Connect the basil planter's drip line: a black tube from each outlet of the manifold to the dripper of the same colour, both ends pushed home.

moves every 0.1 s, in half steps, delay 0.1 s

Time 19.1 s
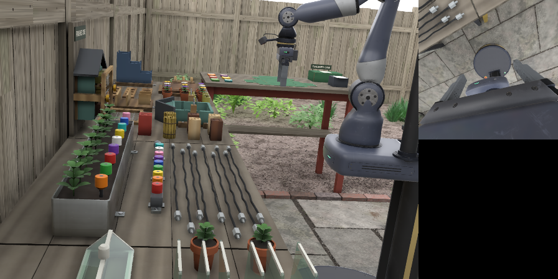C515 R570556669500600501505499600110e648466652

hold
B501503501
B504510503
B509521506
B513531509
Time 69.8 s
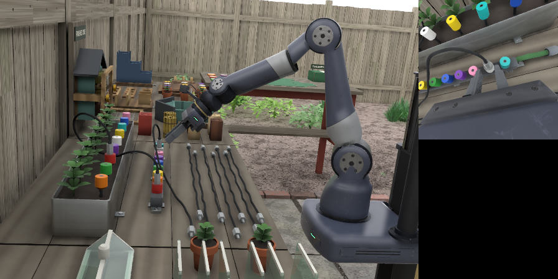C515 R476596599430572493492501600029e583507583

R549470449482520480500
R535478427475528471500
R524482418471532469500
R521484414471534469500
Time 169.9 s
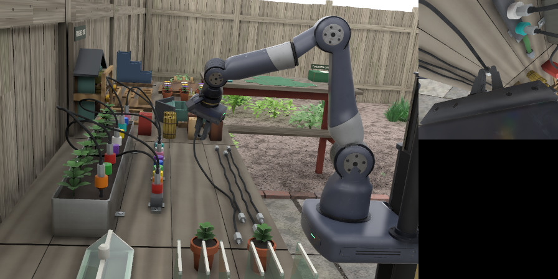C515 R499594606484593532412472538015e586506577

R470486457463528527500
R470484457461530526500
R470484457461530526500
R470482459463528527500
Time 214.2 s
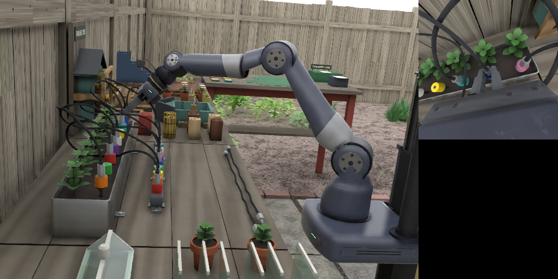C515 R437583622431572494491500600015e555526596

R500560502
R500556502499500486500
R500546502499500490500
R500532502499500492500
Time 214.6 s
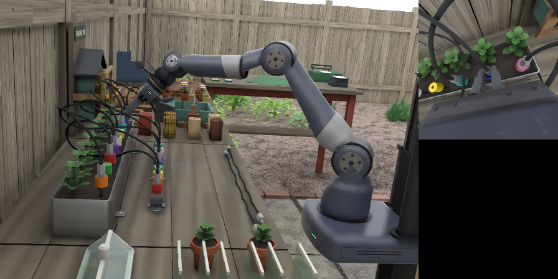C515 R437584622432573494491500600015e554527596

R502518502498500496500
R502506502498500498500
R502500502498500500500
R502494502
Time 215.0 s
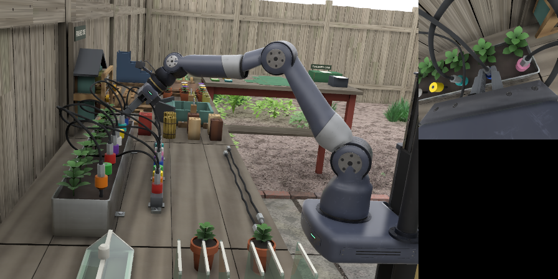C515 R437584622431572494491500600015e555526596

hold
hold
R502496502500500502514
R502496502500500504500
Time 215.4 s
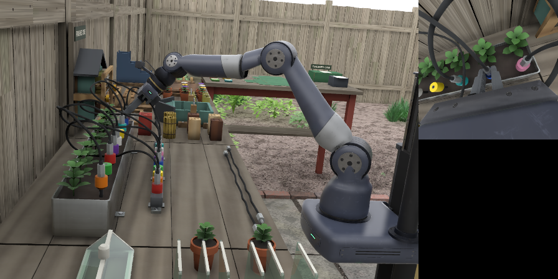C515 R437584622431572493491501600015e555526596

R504496502
hold
R508496501
R514494501
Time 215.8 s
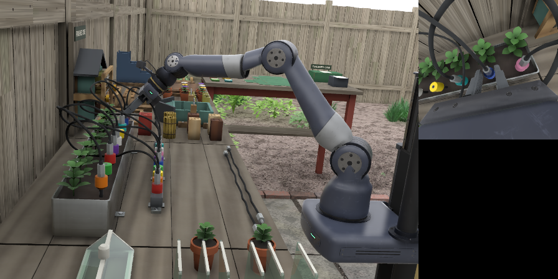C515 R437584623430571493491501600029e556526596

R530484503
R546474502
R560456504
R570440505
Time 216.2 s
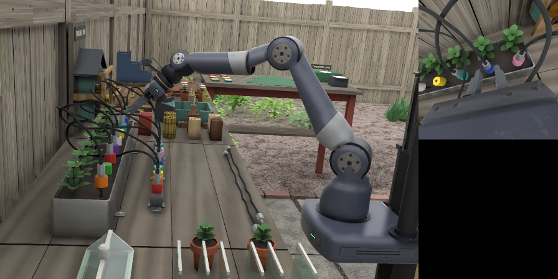C515 R444580623430571493491501600029e564519595

R574416507502498498500
R572404505507494495500
R570432501520482484500
R571470497531472475500
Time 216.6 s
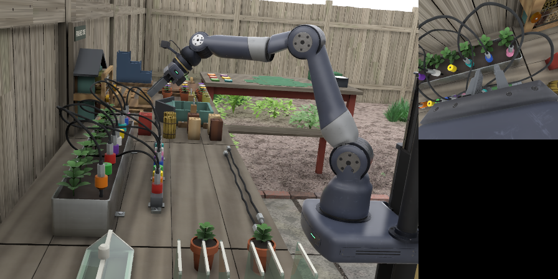C515 R460562624432573494487497599029e577511591

R563502494535468471500
R557516495535468469500
R555522497535468469500
R553522497535466469500
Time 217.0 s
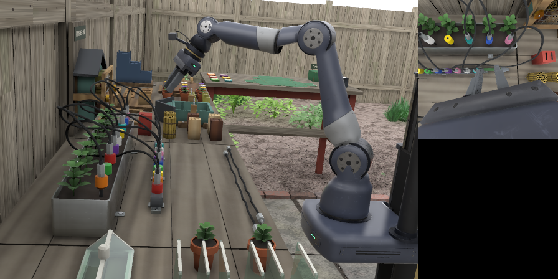C515 R472562624449586499465479591029e580509589

R553524495535466471500
R555528497535468471500
R559530498537468471500
R560534498537468469500
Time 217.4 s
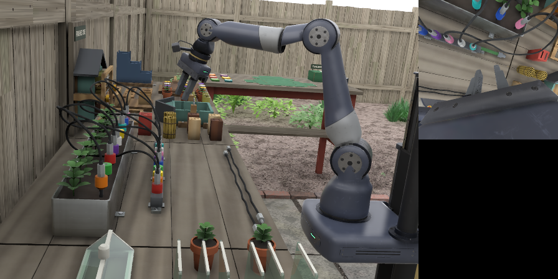C515 R483567623467594513438468572029e582508585

R563536496535468471500
R563542496535468471500
R565548496535470471500
R567552496535470469500
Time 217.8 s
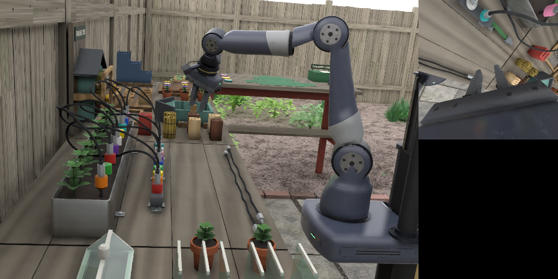C515 R497575622483593533416469544029e588506581

R569552495535468469500
R569552495535468471500
R567552496535468471500
R562552498533470473500
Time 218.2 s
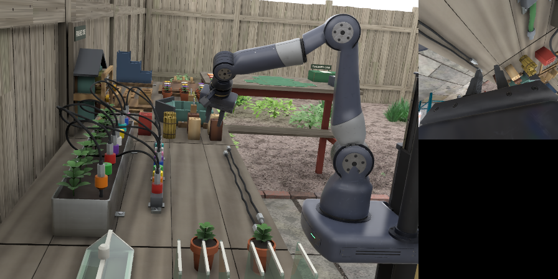C515 R513588620493582557402484511029e594504576

R550558505528476477500
R537560514522482482500
R519548516511490491500
R507534513
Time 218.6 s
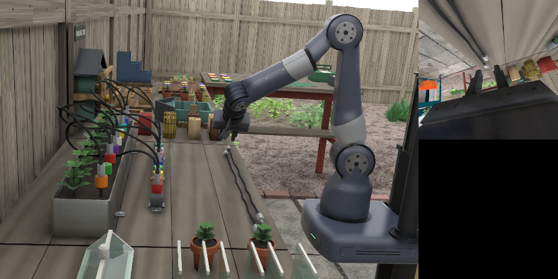C515 R523600621494572570400499493029e592504576

R501516508
hold
R500498502500500500500
hold
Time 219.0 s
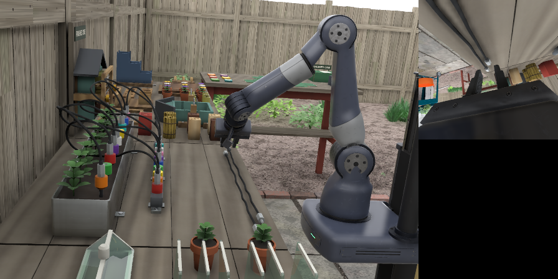C515 R523604623494571570400500491029e590505576

hold
R502500500
R499504506
R498510518
R495518530500498500500
R494524538
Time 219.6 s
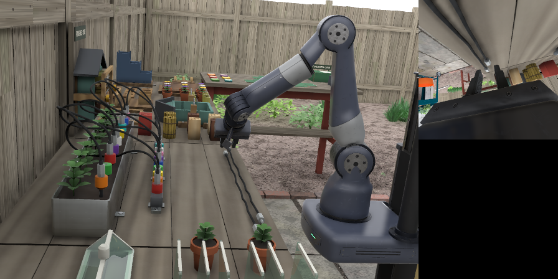C515 R523605625494571570400500491029e588505577

R494526540502498500500
R495526536502498500500
R496524524500498500500
R499520514
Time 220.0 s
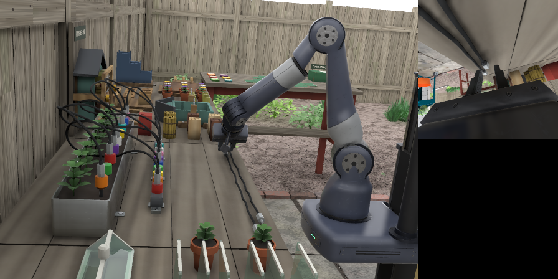C515 R522611633493570571401500490029e583507580

R495514506
R492506501
R490504499
R496506500
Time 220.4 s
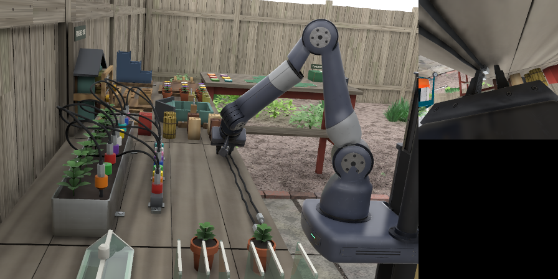C515 R520614634492571570401500489029e579509581

R500508500
R500510502
R500510502500500500471
hold
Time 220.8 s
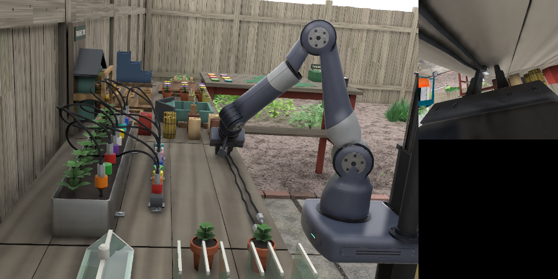C515 R520615634493570571401501489029e578509581

hold
hold
hold
R494510499
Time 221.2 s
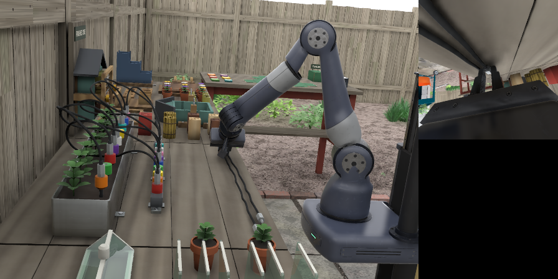C515 R521615635494569572401502490015e578509581

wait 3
R494510499496498504500
hold
hold
R495488493
R495466485
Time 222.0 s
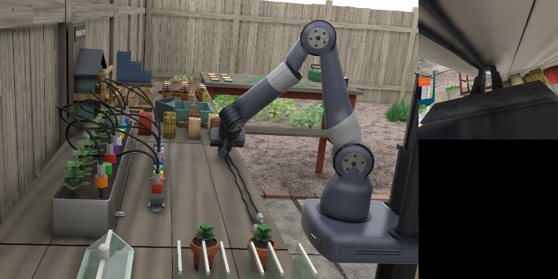C515 R521615635494570571401502490015e578509581

R499440474493504505500
R496428459487508507500
R485436444477514512500
R476456433468522517500
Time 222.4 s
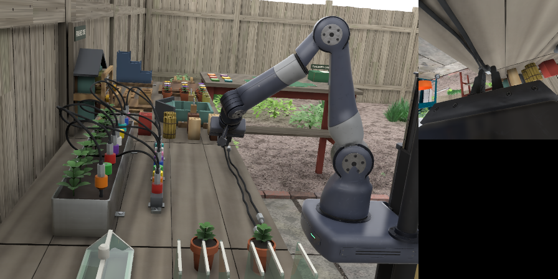C515 R519603629492573568400497492015e588506578

R469472431464526521500
R467484430462526522500
R467488430460526522500
R465490430460526522500
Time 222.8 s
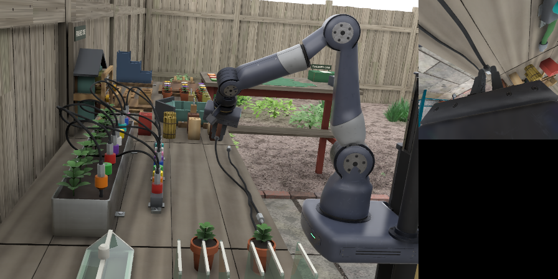C515 R512596612490589545403481516015e593504577

R464488432460526522500
R463488430459528524500
R462486432460528522500
R463486430460526522500
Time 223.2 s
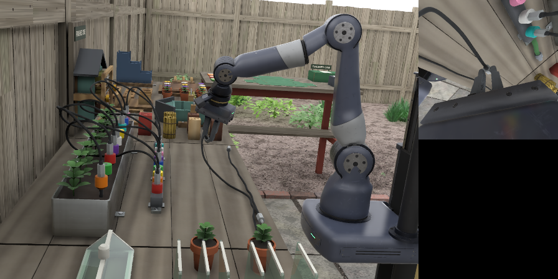C515 R505594599482596523412474539015e593504576

R464484432462526522500
R462484432459526524500
R462484432459526524500
R462482434462528522500
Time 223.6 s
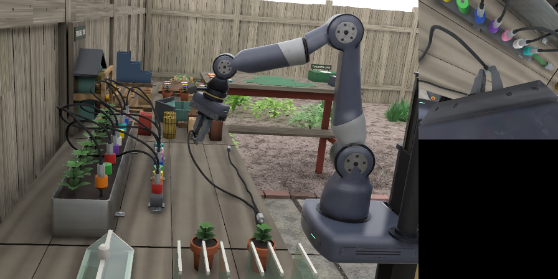C515 R495590582466594497429476566015e594504576

R460480432460528522500
R460480434460526522500
R460484436462526522500
R458490438464524523500
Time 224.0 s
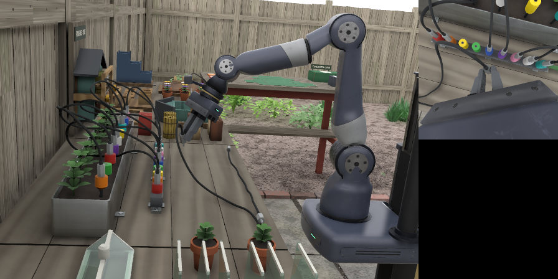C515 R486586567448583479448489585015e595504575

R453510443470520519500
R450528453477516514500
R459534468487508507500
R473530483496502504500
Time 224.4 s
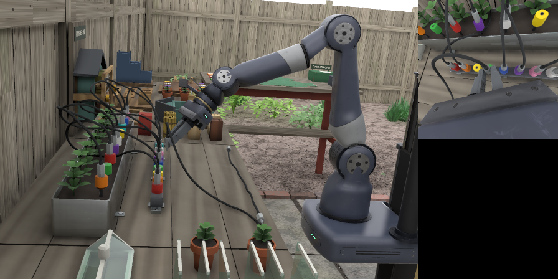C515 R476589555435571472462502592015e587506573

R487518493
hold
hold
hold
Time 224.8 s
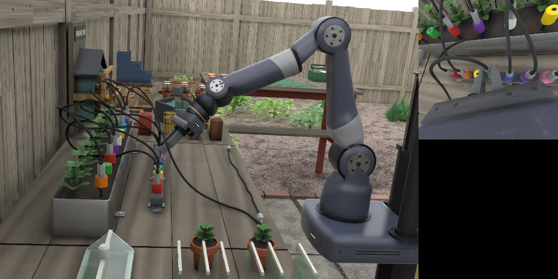C515 R473592554434570472462502592015e584507573

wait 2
R502508504502500498500
R501514508502502496500
R501516506502502496500
R502514502
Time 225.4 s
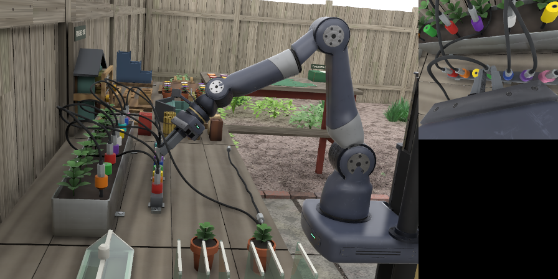C515 R473594554435571473463502593015e583507573

R502514500
R502512500
R500510500
R500510500
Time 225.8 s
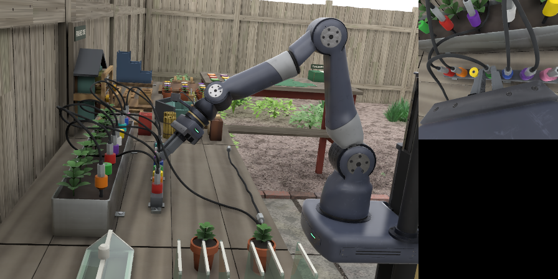C515 R473597554436572473463501593015e581508573

R502512502
R502514504500500498500
R500514504
hold
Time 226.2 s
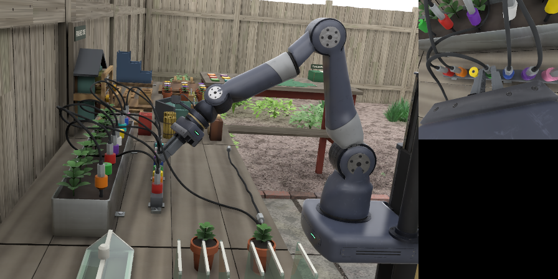C515 R473598554436571472462502593015e581508573

hold
hold
R500514504502500496500
R500522504
